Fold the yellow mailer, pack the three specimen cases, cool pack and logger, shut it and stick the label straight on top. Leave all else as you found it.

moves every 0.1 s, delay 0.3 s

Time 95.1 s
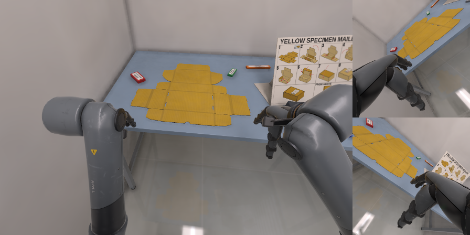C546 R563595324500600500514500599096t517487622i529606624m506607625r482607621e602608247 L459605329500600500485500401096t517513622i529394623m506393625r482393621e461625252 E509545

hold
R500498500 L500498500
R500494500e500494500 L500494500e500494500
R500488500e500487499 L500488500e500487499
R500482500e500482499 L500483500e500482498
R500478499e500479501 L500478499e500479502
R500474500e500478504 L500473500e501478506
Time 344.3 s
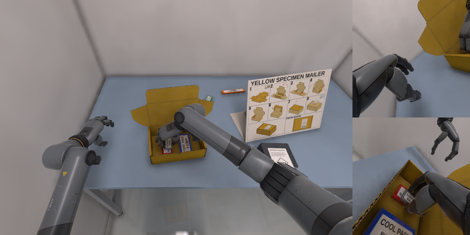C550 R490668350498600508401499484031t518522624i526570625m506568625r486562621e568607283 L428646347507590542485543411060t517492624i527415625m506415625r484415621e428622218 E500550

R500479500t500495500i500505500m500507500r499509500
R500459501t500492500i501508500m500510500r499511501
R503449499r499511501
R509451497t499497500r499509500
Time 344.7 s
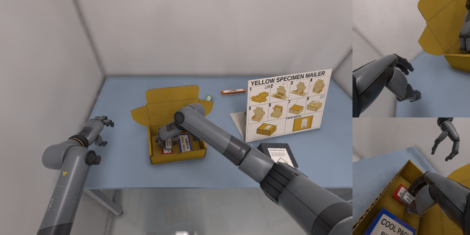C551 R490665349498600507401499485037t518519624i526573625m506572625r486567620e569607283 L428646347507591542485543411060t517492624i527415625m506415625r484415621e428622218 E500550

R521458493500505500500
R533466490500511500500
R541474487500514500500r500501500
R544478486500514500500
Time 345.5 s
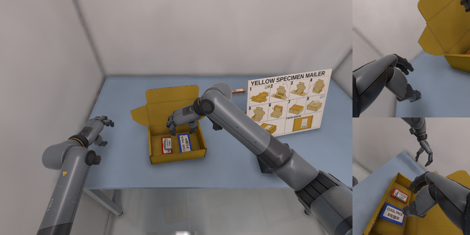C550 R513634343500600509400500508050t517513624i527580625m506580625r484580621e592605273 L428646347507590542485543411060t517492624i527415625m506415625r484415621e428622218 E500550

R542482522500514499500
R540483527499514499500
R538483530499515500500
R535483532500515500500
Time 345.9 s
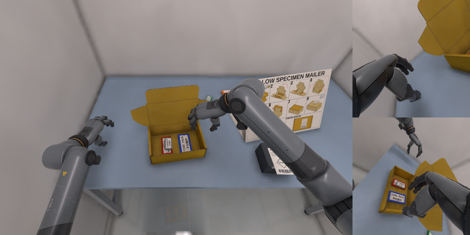C550 R530626347502600509404499528050t517513624i527580625m506580625r484580621e600602267 L428646347507590542485543411060t517492624i527415625m506415625r484415621e428622218 E500550

R529485537501512500500
R521488543501509499500
R513491548500508499500
R507494547500506500500
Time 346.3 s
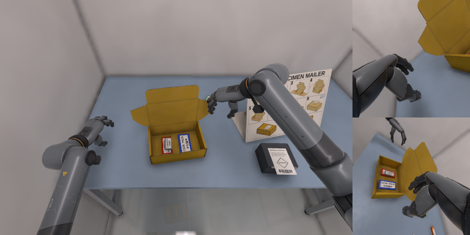C550 R547619362504600507413500549050t517513624i527580625m506580625r484580621e601598272 L428646347507590542485543411060t517492624i527415625m506415625r484415621e428622218 E500550

R503496529501503500500
R501498509
hold
R500500499
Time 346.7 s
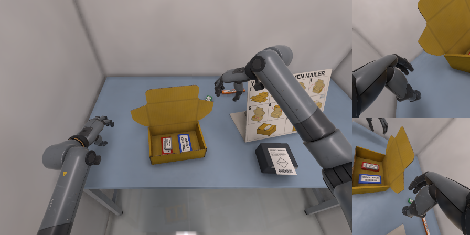C551 R551616379504600506417500556050t517513624i527580625m506580625r484580621e596592283 L428646347507591542485542411060t517492624i527415625m506415625r484415621e428622218 E500550

hold
B501500500
B508500500
B522500500
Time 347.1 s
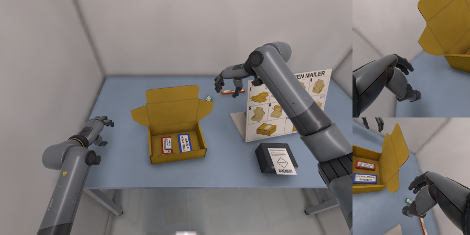C550 R551615380505600507418500557050t517513624i527580625m506580625r484580621e596592284 L428646347507590542485543411060t517492624i527415625m506415625r484415621e428622218 E500550

B536500502
B548501506
B555501507
L499502503499500500500 B557501505
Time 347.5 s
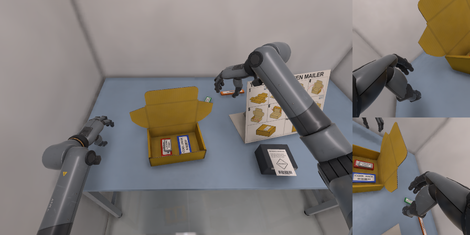C550 R551615381505600508418499557050t517513624i527580625m506580625r484580621e596592286 L428645348507590543485543411060t517492624i527415625m506415625r484415621e428622220 E500550

B554501502
B546501502
R501498497 B535501501
B520501500
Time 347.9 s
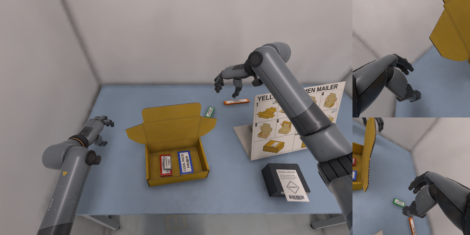C551 R551616380505600507418500557050t517513624i527580625m506580625r484580621e596592283 L428646347507591541485542411060t517492624i527415625m506415625r484415621e428622218 E500550

hold
hold
hold
hold
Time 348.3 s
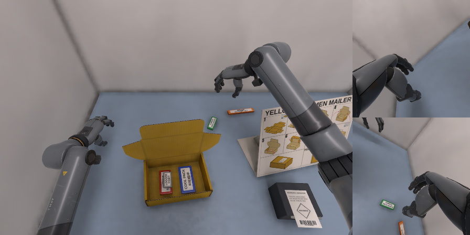C551 R551616380505600507418500557050t517513624i527580625m506580625r484580621e596592282 L428646346507591541485542410060t517492624i527415625m506415625r484415621e428622217 E500550

hold
hold
hold
hold
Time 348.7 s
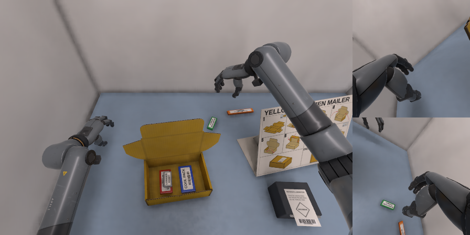C551 R551615380505600507418500557050t517513624i527580625m506580625r484580621e596592284 L428646347507591542485542411060t517492624i527415625m506415625r484415621e428622218 E500550

hold
hold
R498522504 B500500500
R495544506500499500500
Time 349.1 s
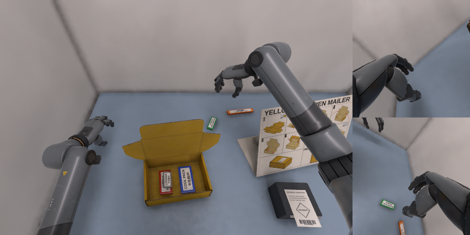C550 R551615380505600507418500557050t517513624i527580625m506580625r484580621e596592284 L428646347507591542485542411060t517492624i527415625m506415625r484415621e428622219 E500550

R493553506500498500500
R494552506500498500500
R494551506
R494551506500499500500
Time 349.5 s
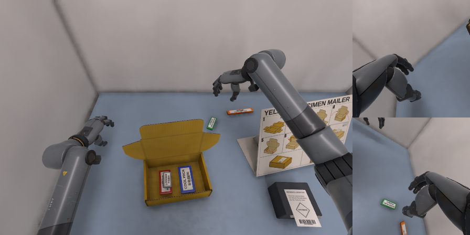C551 R550627382505600507417500556050t517513624i527580625m506580625r484580621e592595283 L428646347507591542485542411060t517492624i527415625m506415625r484415621e428622218 E500550

R494550506501498500500
R494547506
R496529504
R499510501
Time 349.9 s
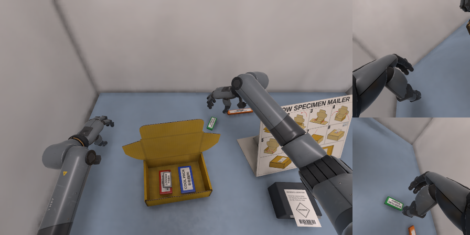C551 R547653385504600507415500553050t517513624i527580625m506580625r484580621e585599285 L428646347507591542485542411060t517492624i527415625m506415625r484415621e428622218 E500550

hold
hold
hold
R500521501500498500500
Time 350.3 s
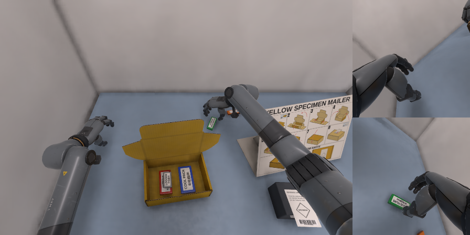C551 R546660386504600507415500553050t517513624i527580625m506580625r484580621e582600285 L428646347507591541485542411060t517492624i527415625m506415625r484415621e428622218 E500550

R500540501500496500500
R499538500
R499525500
R500511500
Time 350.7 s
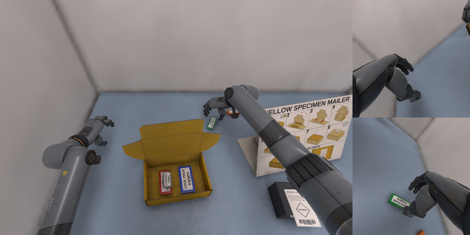C550 R546668386504600508414500551050t517513624i527580625m506580625r484580621e578600288 L428646347507591542485542411060t517492624i527415625m506415625r484415621e428622219 E500550

R500503499
hold
hold
R501502499t500503500i500498500m500496499r500497500
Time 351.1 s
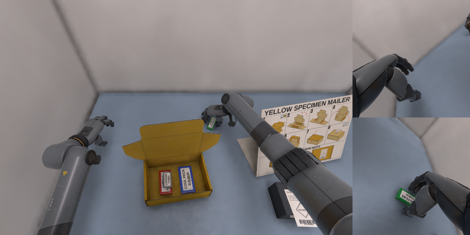C550 R546675387504600508413499550050t517513624i527580625m506580625r484580621e575599290 L428646347507591542485542411060t517492624i527415625m506415625r484415621e428622219 E500550

R501501499t500505500i500495500m500494499r500495500
R501501499499500499500t500505500
Rt500505500m500495500r500495500
Rt500504500i500495500m500496500r500495500
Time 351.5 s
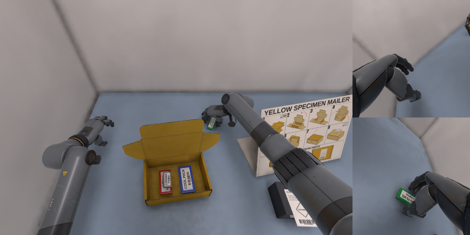C550 R546674386504600508413499550046t517516624i526579625m506577624r485578621e575600289 L428646347507591542485542411060t517492624i527415625m506415625r484415621e428622219 E500550

R500501500t500504500m500496500r500495500
Rt500504500i500495500m500496500r500495500
Rt500504500i500495500m500496500r500495500
Rt500505500m500496500r500495500
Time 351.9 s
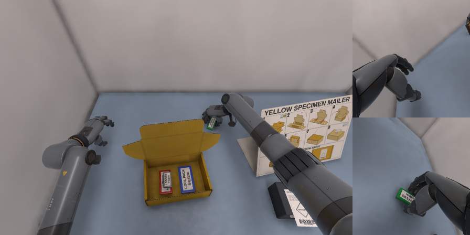C550 R546674386504600508413500550037t517520624i526575625m506572624r485572621e575599289 L428646347507591542485542411060t517492624i527415625m506415625r484415621e428622219 E500550

Rt500499500i500495500m500501500r500501500
Ri500495500m500501500r500501500
R501499499i500495500
R501489499t500503500i500499500
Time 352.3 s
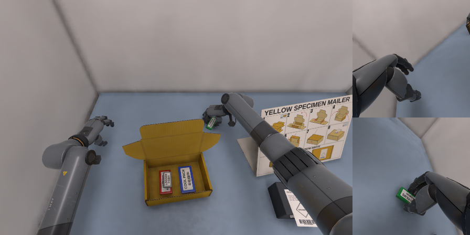C550 R546674387504600508413500550030t517523624i526570625m506569625r486568621e575599290 L428646347507591542485542411060t517492624i527415625m506415625r484415621e428622219 E500550

R500479500t501510498i500498499m500498499r500499500
R500483500t501516496i500495498m500496499r500498500
Rt501517496i499491498m500495499
Ri499490498r500498499
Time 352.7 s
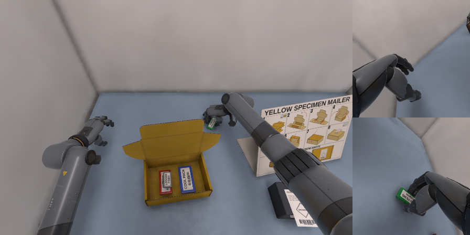C551 R546670386505600508413500550029t517523624i525568625m506569624r485569621e577600288 L428646347507591541485542411060t517492624i527415625m506415625r484415621e428622218 E500550

Rr500498499
Rt502514497i499490497m500494498
hold
hold
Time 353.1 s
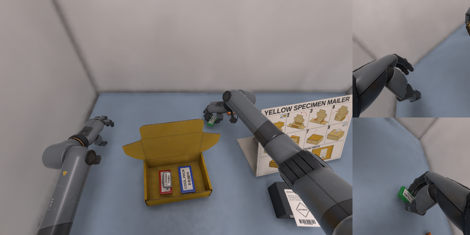C551 R546669386505600508413500550027t516525623i525568625m506570625r486566620e578600288 L428646347507591542485542411060t517492624i527415625m506415625r484415621e428622218 E500550

R499499500
R499499500
hold
hold
